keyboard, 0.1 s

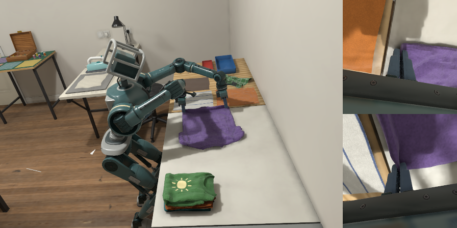R -46 918 1561, 1 99 12, -6 12 -99, 4. L 237 919 1550, 14 98 -14, -7 -13 -99, 4. Base. Camera 950, -7 51 86, 99 14 0

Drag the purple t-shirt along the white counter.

R> f1 x4 L> x4
